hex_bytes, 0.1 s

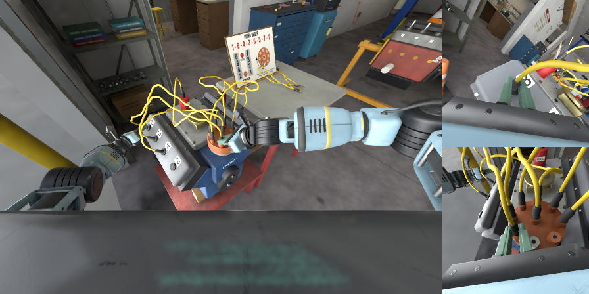R 6 449 389, -63 64 43, 55 -1 83, 15. L -419 558 582, 33 13 94, 85 -48 -24, 14. Base. Head 0 52. Camera 1417, 0 78 62, 100 0 0

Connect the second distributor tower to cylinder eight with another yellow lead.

82A8067DE800800800EDD88182684A8058067FBFE0800800800800800
